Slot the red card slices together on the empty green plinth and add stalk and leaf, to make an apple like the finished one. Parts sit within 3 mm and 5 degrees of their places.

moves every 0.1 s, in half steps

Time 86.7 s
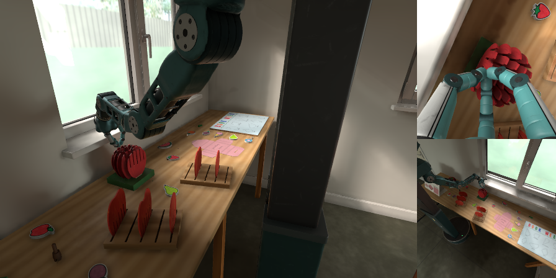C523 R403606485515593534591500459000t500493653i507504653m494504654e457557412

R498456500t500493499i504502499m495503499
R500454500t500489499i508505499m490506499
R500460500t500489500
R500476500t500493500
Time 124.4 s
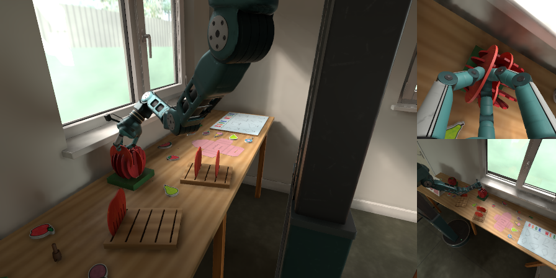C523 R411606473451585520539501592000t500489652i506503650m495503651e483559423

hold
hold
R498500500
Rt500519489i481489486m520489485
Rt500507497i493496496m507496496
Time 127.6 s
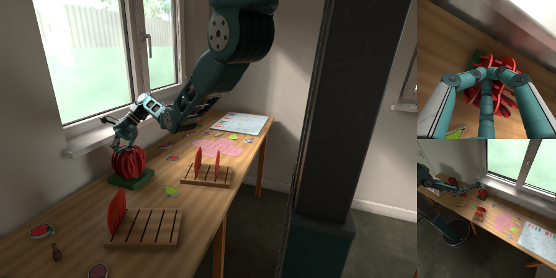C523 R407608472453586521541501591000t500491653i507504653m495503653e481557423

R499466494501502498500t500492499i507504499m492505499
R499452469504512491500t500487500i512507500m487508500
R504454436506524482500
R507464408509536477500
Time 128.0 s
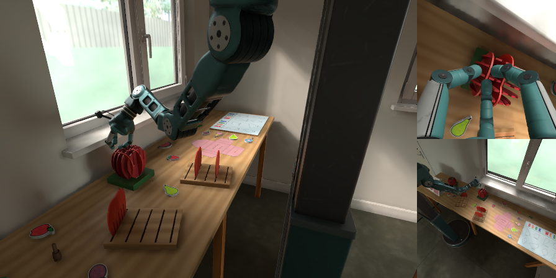C523 R408600466461588526548495587021t500480652i516509652m484509652e480562417

R511474395509544477500
R516482392508548482500
R523490394507550488500
R529498397505550495500
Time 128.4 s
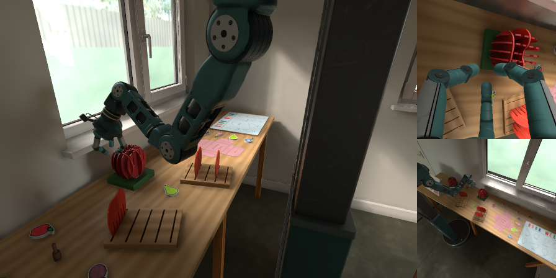C523 R412596445484590541572482567027t500478652i519511653m481511652e482572399

R532506398502550500500t500501500i499500500m501500500
R534518400501550504500
R535528402499550506500
R536536406496548511500
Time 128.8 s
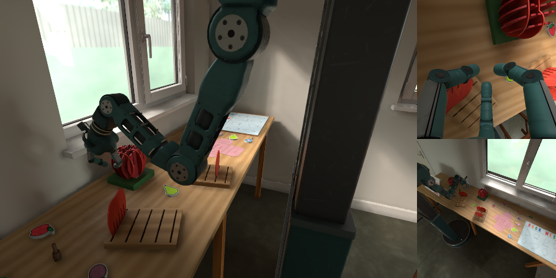C523 R420599424498589546592483536026t500479652i519511653m481511652e490579383

R535540410495546515500
R532544419496542517500
R529542430496536517500
R523534448497526513500
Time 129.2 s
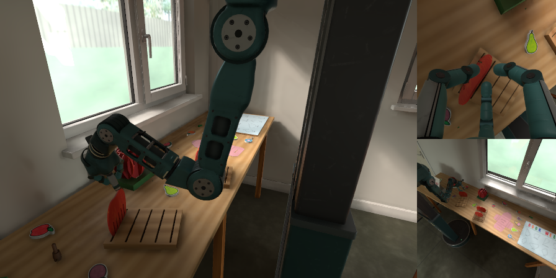C523 R427607407501590543600495508026t500479652i519511653m481511652e503583375

R516524463498518509500
R508512482499510504500
hold
R498500500
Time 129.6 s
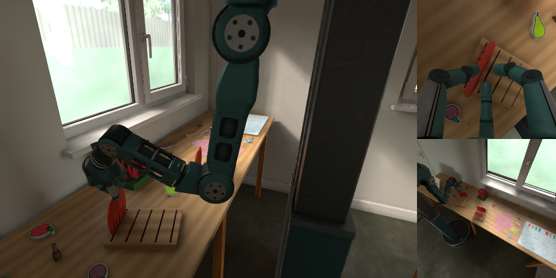C523 R429610402501591542600500499026t500479652i519511653m481511652e507583373

hold
R500504500
R500518500
R500536500500500502500
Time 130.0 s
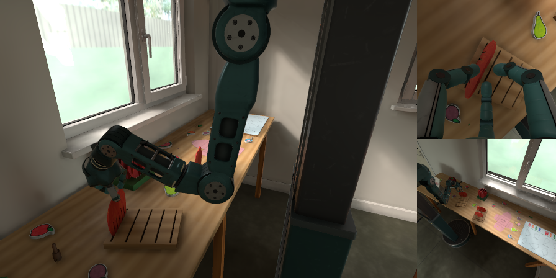C523 R429612402501591542600500499026t500479652i519511653m481511652e508583373

R502542500
R502540500
R500524500
hold
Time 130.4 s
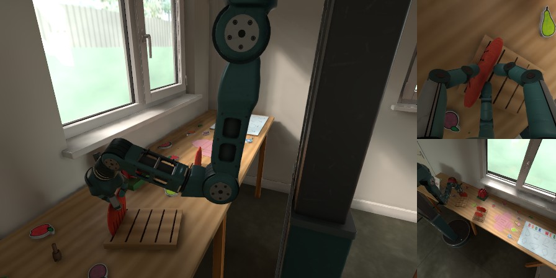C523 R429619402500591542600500499026t500479652i519511653m481511652e511584373

hold
Rt500503500i497499500m502499500
R500500500500502500500t500505500i496497500m504498500
Rt500505500m504498500
Rt500505500i495497500m504497500
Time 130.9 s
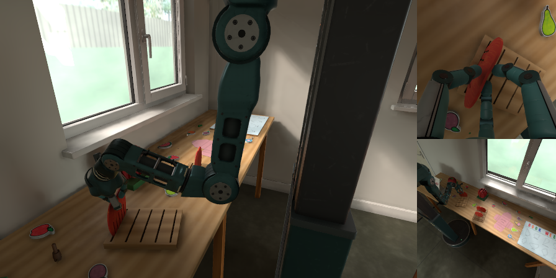C523 R429620402500591542600500498018t500483652i515509653m484509653e510584373

Rt500505500i495497500m504497500
Rt500505500i495497500m504497500
Rt500505500i495497500m505497500
Rt500501500i495497500m505497500
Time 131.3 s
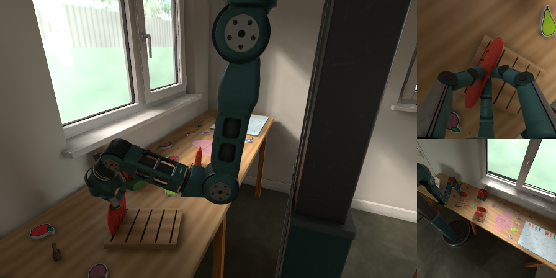C523 R429620402500591542600500498009t500488653i511506653m488507653e510584373

Ri499500499m505497499
Rt500500499m506497499
Rm506497499
Rt500511495i487492493m512493493
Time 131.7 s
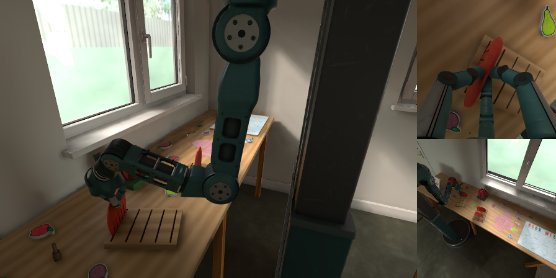C523 R429620402500591542600500498006t500487653i510506652m492505653e510584373

Rt500520489i476486484m522488483
Rt500526484i470483476m528484474
Ri473484478
Ri474485479m526485477
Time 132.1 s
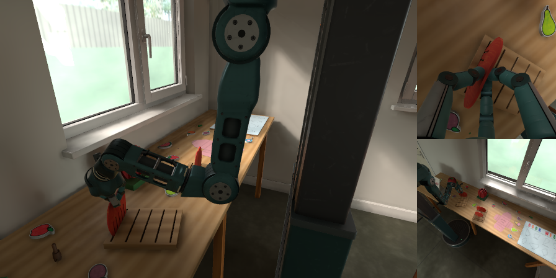C523 R429620402500591542600500498000t500489652i506503651m495503651e510584373

Ri473485478m526485477
hold
hold
R500478500
R500456500
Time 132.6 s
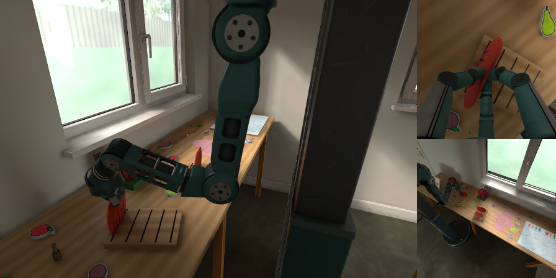C523 R429618402500591542600500498000t500489652i505503651m495503652e510584373

R500432500
R500416500
R500408500
R500406500
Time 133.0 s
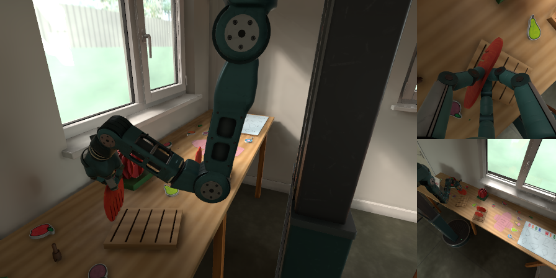C523 R429602402500591542600501499000t500489652i505503651m495503652e504583374

R500406500
R496408499500498498500
R483418498501486496500
R468432495504474493500
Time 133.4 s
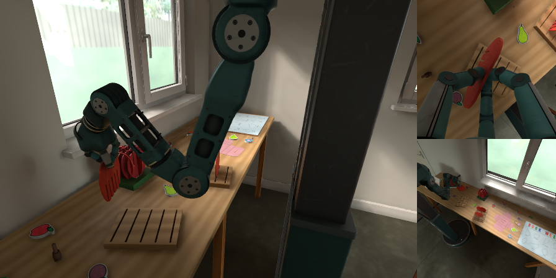C523 R428583401499591542600500503000t500489652i505503651m495503652e490580375

R453458490506460488500
R440480487507450486500
R435492486507446488500
R437494484506446490500
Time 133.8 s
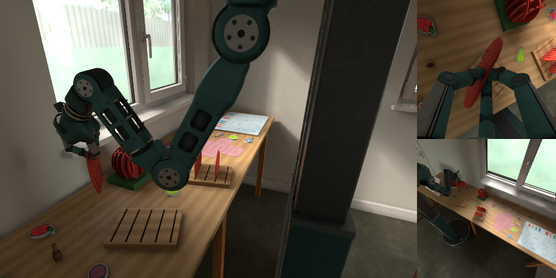C523 R416577399492589546593490535000t500489652i505503651m495503651e479575376

R438494481506446490500
R438492481506444490500
R437492478504444493500
R439492475503444493500
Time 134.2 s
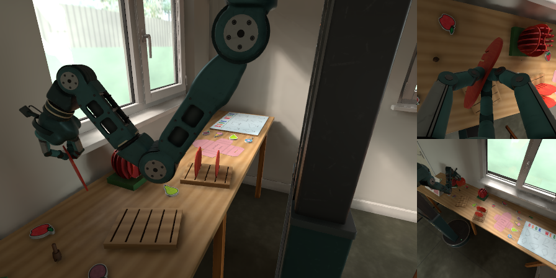C523 R403576395480587544572482567000t500489652i505503651m495503651e472571377

R440494473501444494500
R442492470499444494500
R443492468497444495500
R445492466495444495500
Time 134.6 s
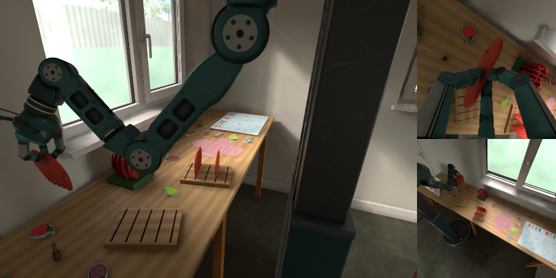C523 R390574388468589534538480590000t500489652i505503651m495503651e463565379

R448494461493444496500
R451492458491444498500
R455492455487446499500
R457492455484448500500
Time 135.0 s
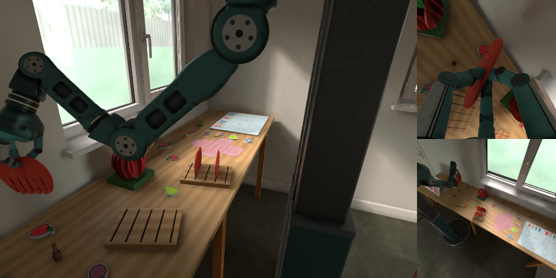C523 R380573379461591514499485599000t500489652i505503651m495503651e455557381

R461492456480450501500
R467492456480456501500
R476494467484466502500
R484496477490476500500
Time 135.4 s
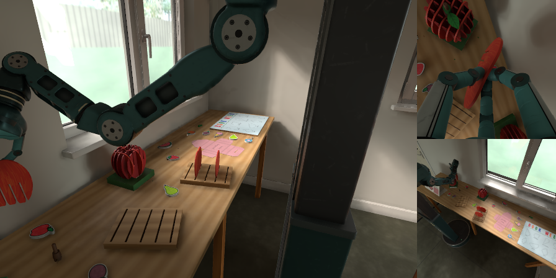C523 R373572369460591489469498595000t500489652i505503651m495503651e448548383

R491498488494488501500
hold
hold
hold
B500500498
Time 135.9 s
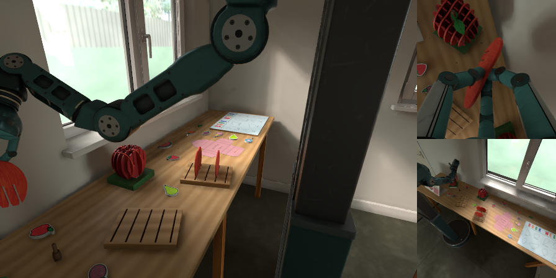C523 R372571367460590484463500593000t500489652i505503651m495503651e447547384

B500500490
B501500478
R501500504 B502500465
B503500454
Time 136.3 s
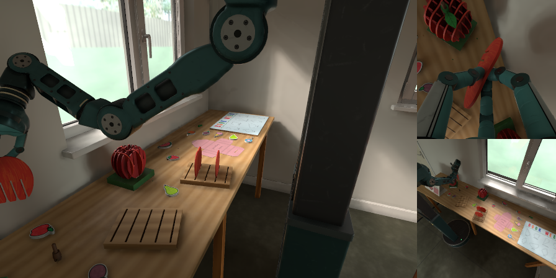C523 R372571376459590487469500595000t500489652i505503651m495503651e448547388

B503500444
R501500504 B503500436
B503500430
B504500425
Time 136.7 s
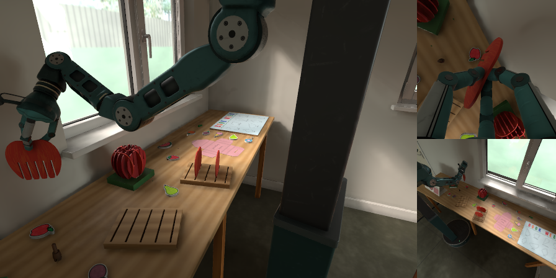C523 R375572407458591494486500599000t500489652i505503651m495503651e452547405

B505500421
B505500417
R500500502 B504500417
B504500419
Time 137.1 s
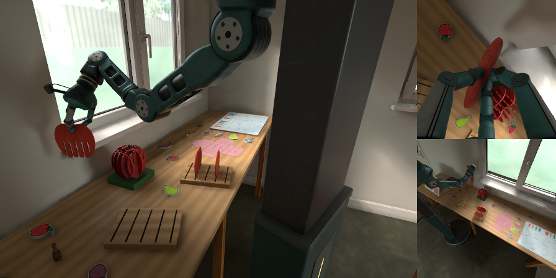C523 R387572444458591504509500600000t500489652i505503651m495503651e462547424

B504500423
B504500429
B504500436
B503500444
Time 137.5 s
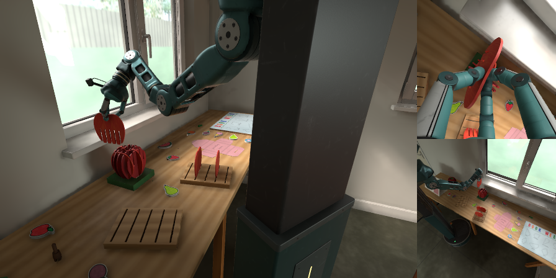C523 R406571473459590513530500595000t500489652i505503651m495503651e474547438

R498500499 B503500454
B502500465
B502500476
R498498499 B500500488
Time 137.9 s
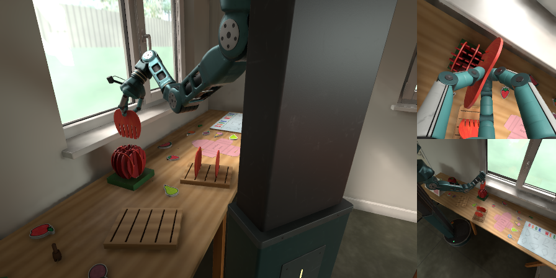C523 R417572487461590517540500592000t500489652i505503651m495503651e482547445

R497498497
R497500497
hold
hold
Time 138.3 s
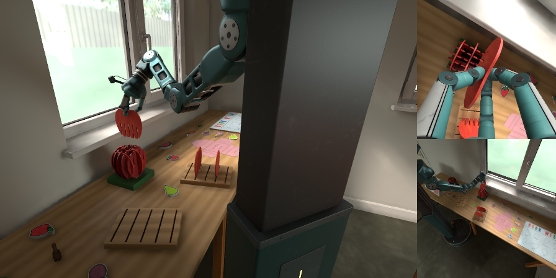C523 R417571487461590517541500591000t500489652i505503651m495503651e482547445

hold
R500520502
R500540500499500502500
R500548500
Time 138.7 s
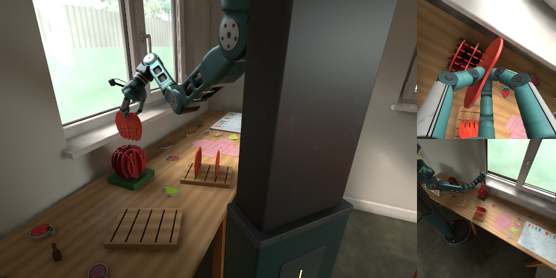C523 R417575488461590517541501591000t500489652i505503651m495503651e483548444

R500546502499500502500
R500540502
R500538500
R500542500
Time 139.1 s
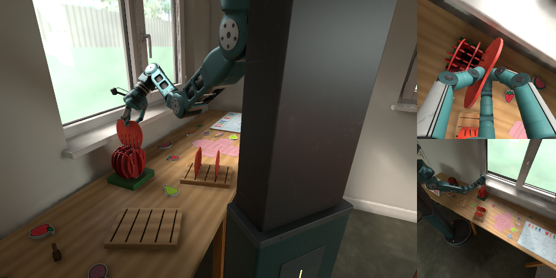C523 R417584488460590516541502591000t500489652i505503651m495503651e484551443

R500548500
R500552500
R500546500
R500528500
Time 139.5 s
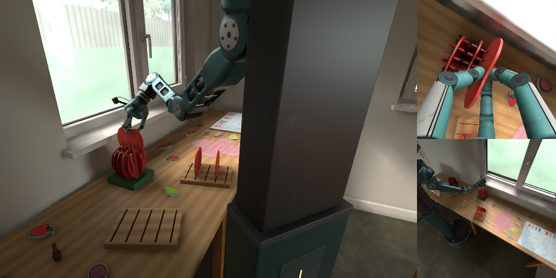C523 R417594488460590516541502591000t500489652i505503651m495503651e485553442

R500512500
hold
hold
hold
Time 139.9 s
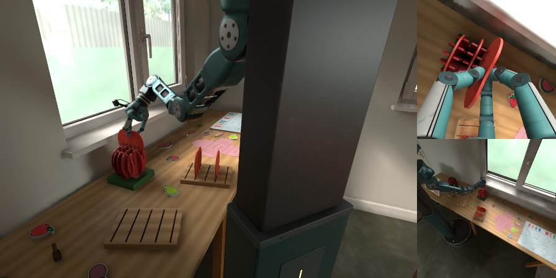C523 R417595488460590516541502591000t500489652i505503651m495503651e485553441

R500510498
R500520498
R500528498
R500528500
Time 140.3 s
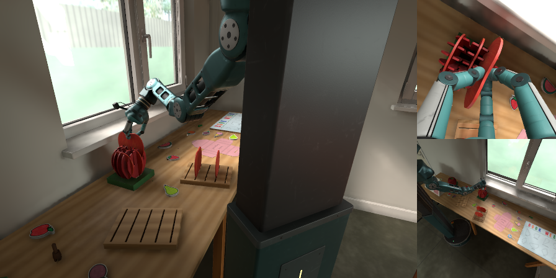C523 R417599488460590516541502591000t500489652i505503651m495503651e486554441

R500532502
R500536502
R500536502498500500500
R500532502
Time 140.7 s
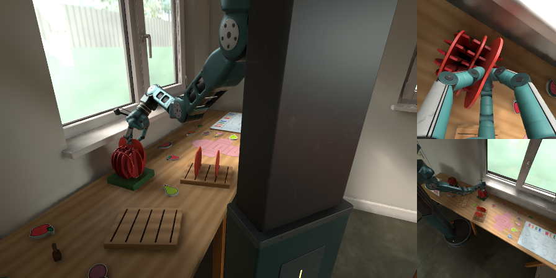C523 R417605488459590516540502591000t500489652i505503650m495503651e486554441

hold
R500508500
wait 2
Rt500519490i479488485m521488484
Rt500507497i492496496m508496496
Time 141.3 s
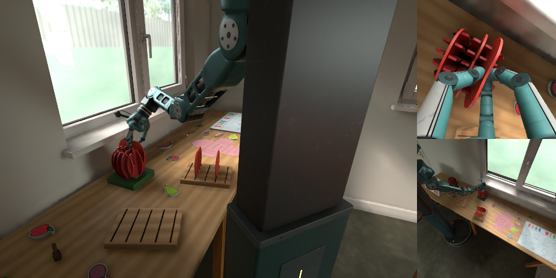C523 R417607488459590516540502591000t500488653i506503651m494503652e486554441

Rt500499500i501500500m499500500
Rt500499500
R500502500t500499499i501501499m499501499
Rt500499499i502501499m498501499
Rt500498499
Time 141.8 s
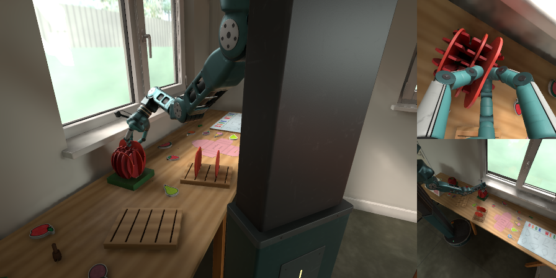C523 R417607488459590516541502591005t500485652i508505650m492505652e486554441

Ri502501500
R500498500m499501500
R500486500t500501500
R500472500t500502500
R500462500m499501500
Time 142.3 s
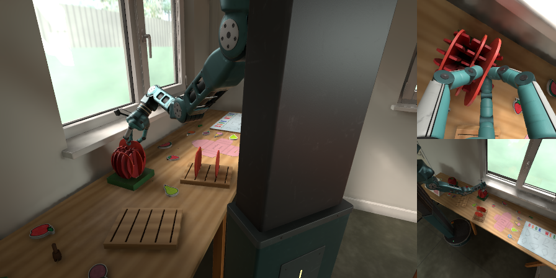C523 R417604488459590516541502591008t500485652i509505651m491505651e486554441

R498462500i501501502m501500501
R484470500501500498500t500504500i499499502m502499501
R470484497503500495500
R477496497t500504500i496498500m504498500
